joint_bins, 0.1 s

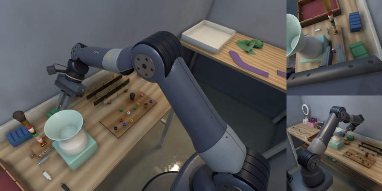R joints 4 60 49 -137 -78 -106, 668 111 151, 0 67 -74, 100 0 0, 14. Torso joints 512. Base. Camera 225 267 659, 33 -59 -73, -82 -56 8

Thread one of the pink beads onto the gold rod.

128 134 129 129 133 123 21 128 128 128 128
